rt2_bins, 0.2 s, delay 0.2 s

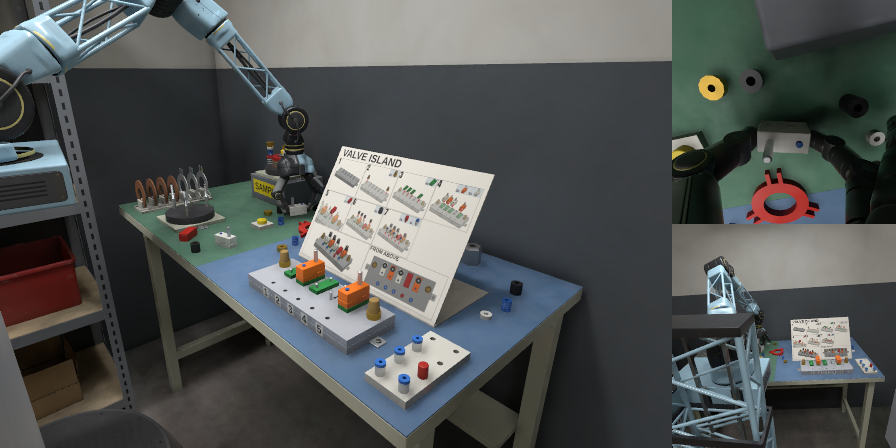R 775 104 34, 2 0 -100, 99 -16 2, 51, tips 0 -39 175, 30 118 162, 0 35 178, -30 117 164. Base. Camera 150 -1007 443, 54 77 -35, 82 -57 0

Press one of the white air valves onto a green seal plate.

0 89 119 143 129 128 103 195 128 128 128 128 124 130 128 128 128 128 125 130 128 128 128
